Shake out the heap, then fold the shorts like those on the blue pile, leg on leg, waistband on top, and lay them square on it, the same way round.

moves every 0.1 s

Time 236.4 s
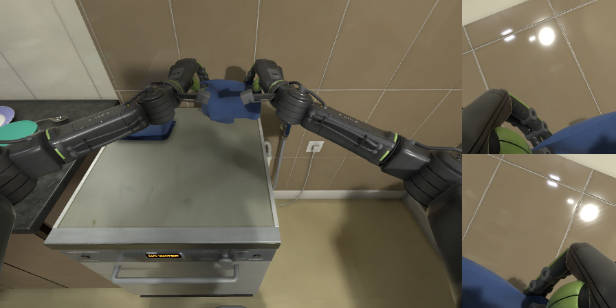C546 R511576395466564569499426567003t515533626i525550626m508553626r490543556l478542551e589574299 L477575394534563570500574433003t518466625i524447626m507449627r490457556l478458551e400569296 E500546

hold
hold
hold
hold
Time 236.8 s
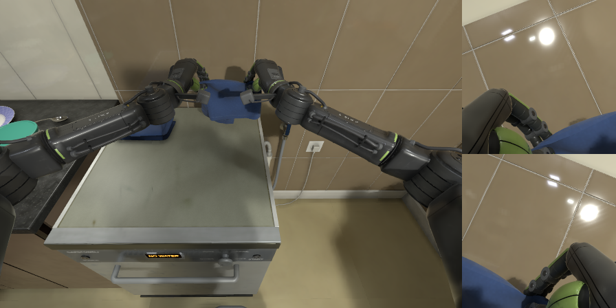C546 R511576395466564569499426567003t515533626i525550626m508553626r490543556l478542551e589574299 L477575394534563570500574433003t518466625i524447626m507449627r490457556l478458551e400569296 E500546

hold
hold
hold
hold
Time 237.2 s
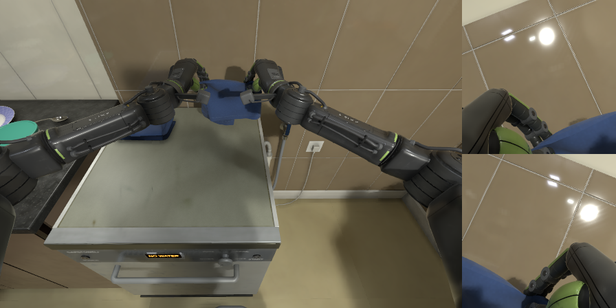C546 R511576395466564569499426567003t515533626i525550626m508553626r490543556l478542551e589574299 L477575394534563570500574433003t518466625i524447626m507449627r490457556l478458551e400569296 E500546

hold
hold
hold
hold
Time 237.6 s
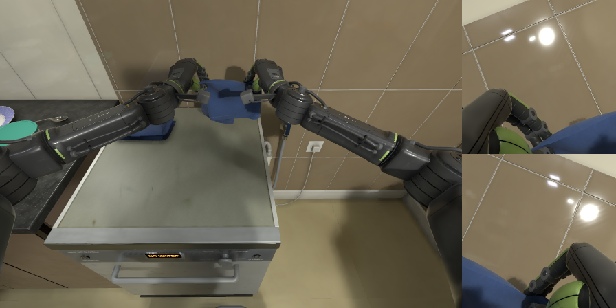C546 R511576395466564569499426567003t515533626i525550626m508553626r490543556l478542551e589574299 L477575394534563570500574433003t518466625i524447626m507449627r490457556l478458551e400569296 E500546

hold
hold
hold
hold
